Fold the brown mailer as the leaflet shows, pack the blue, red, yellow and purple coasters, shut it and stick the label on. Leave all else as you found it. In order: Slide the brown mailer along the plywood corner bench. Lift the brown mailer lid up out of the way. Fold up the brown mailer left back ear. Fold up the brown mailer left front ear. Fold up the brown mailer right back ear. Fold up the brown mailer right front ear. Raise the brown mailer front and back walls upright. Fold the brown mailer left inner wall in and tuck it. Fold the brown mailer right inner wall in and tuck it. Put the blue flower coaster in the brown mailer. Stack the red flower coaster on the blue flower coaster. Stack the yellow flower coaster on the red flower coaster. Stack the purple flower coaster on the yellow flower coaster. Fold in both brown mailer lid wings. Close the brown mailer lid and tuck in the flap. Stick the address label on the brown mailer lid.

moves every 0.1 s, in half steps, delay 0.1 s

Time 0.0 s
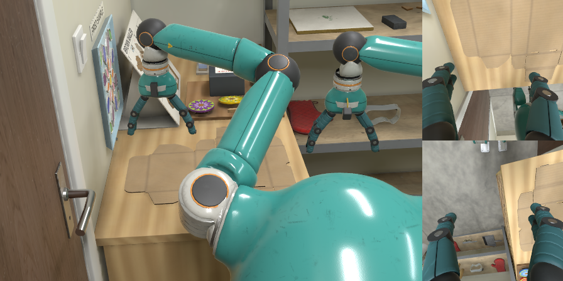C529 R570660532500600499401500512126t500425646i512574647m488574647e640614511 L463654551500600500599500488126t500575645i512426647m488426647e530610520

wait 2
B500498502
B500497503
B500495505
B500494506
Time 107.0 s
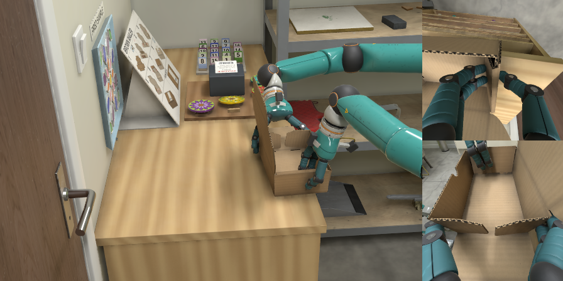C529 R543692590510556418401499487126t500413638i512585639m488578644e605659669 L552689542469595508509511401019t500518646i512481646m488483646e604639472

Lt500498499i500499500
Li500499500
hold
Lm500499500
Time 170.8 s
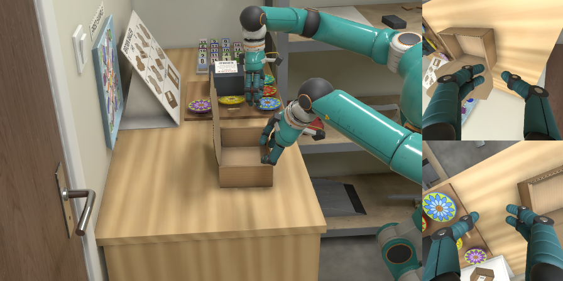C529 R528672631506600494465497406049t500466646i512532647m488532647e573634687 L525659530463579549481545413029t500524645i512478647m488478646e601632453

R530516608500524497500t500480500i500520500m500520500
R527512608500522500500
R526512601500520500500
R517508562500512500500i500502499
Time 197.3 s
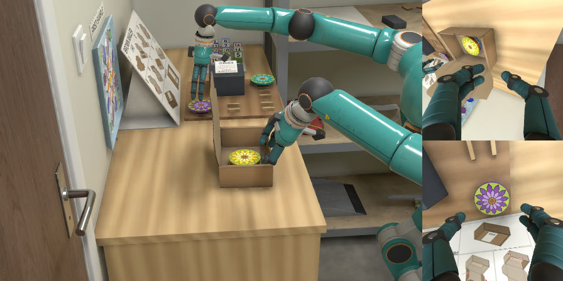C529 R484678662487599502488500401097t500442646i512556647m488557647e565631672 L525659530462579549481545413029t500524645i512478647m488478646e601632453

R498564504e492524493
R498540501500500497500e497516500 Le499496498
R500518500
hold
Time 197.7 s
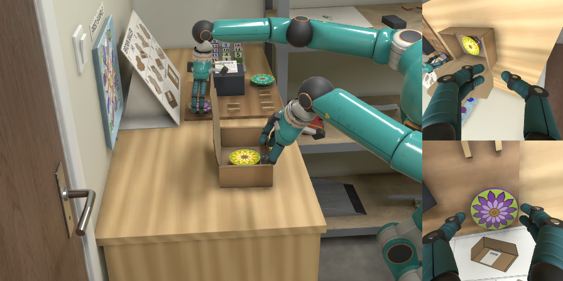C529 R484690663491600501488500401097t500442646i512556647m488557647e563636670 L525659530462579549481545413029t500524645i512478647m488478646e601631453

hold
Rt500509500i500493500m500492500
Rt500512500i500489500m500488500
Rt500511500i500489500m500488500
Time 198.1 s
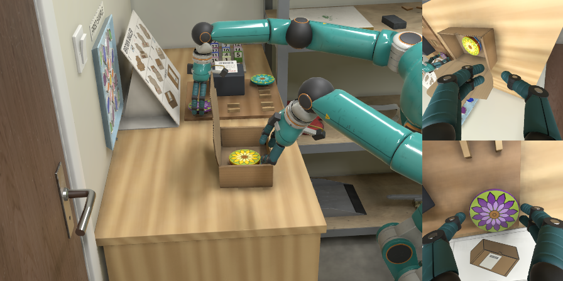C529 R484691663492600501488500401090t500446646i512554647m488553647e563637669 L525659530462579549481545413029t500524645i512478647m488478646e601632453

Rt500507500i500502500m500488500
Rt500497500i500499500m500499500
Rt500504500i500494500m500495500
Rt500511500i500488500m500490500
Rt500513500i500489500
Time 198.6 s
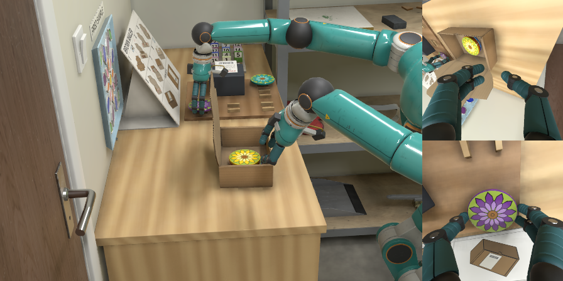C529 R484691663492600501488500401081t500450646i512548647m488547647e563637669 L525659530462579549481545413029t500524645i512478647m488478646e601632453

R502494499t500517499i500486499m500486499
R502482499i500486499
R506464495
R512448489
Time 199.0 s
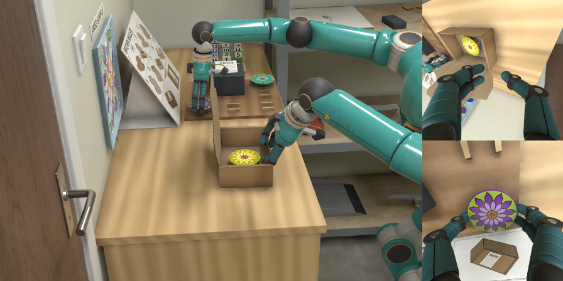C529 R484689663492600501488500401078t500450646i512547647m488545647e564635670 L525659530462579549481545413029t500524645i512478647m488478646e601632453

R512454489
R506476495
hold
hold
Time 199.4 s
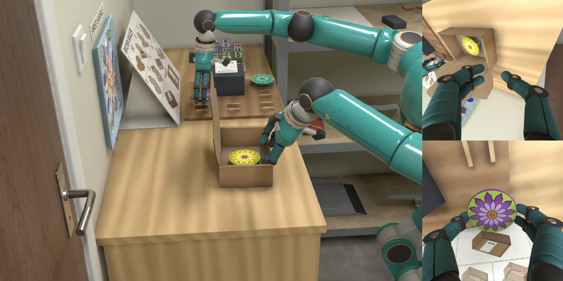C529 R486681662492600501488500401078t500451646i512547647m488545647e564632671 L525659530462579549481545413029t500524645i512478647m488478646e601632453

hold
R529484483
R560470467
R577466456
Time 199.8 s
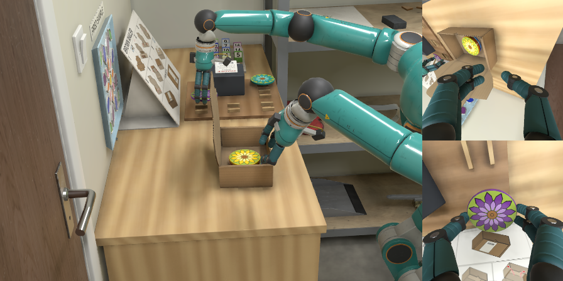C529 R490679659492600501488500401078t500451646i512547647m488545647e568630678 L525659530463579549481545413029t500524645i512478647m488478646e601632453

R582474445500500500500e536478551
R582482435e529476535
R579488425
R567492416
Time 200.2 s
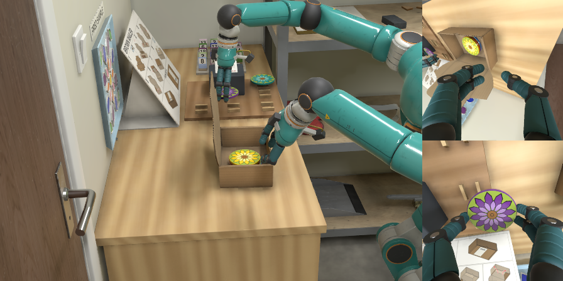C529 R507674646491600502488501401078t500451646i512547647m488545647e575626686 L525659530463579549481545413029t500524645i512478647m488478646e601632453

R550494407
R534498399
R519500393
R509500390e461494426
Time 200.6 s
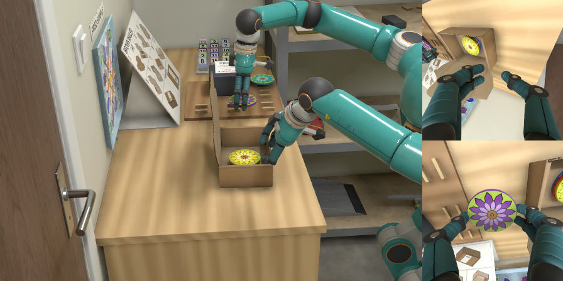C529 R516673628491600501488500401078t500451646i512547647m488545647e572625682 L525659530462579549481545413029t500524645i512478647m488478646e601632453

R504498389e466492423
R500500392e469494416
R496504392e472498411
R494512394e477506410
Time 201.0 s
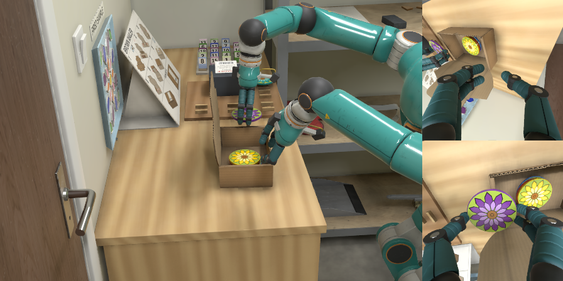C529 R517673604491600501488500401078t500451646i512547647m488545647e564624664 L525659530462579549481545413029t500524645i512478647m488478646e601632453

R495522401e482510413
R495542421e487518430
R494558446
R497560472
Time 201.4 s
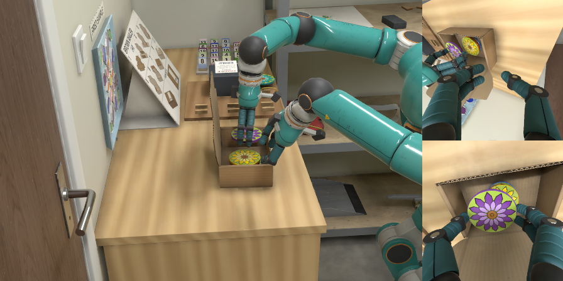C529 R515681581492600502488501401078t500451646i512547647m488545647e559628643 L525659530462579549481545413029t500524645i512478647m488478646e601632453

R497552490
R500536497t500509500i500493500m500494500
R501516502t500501500i500500501m500500501
Rt500498500i500502500m500502500
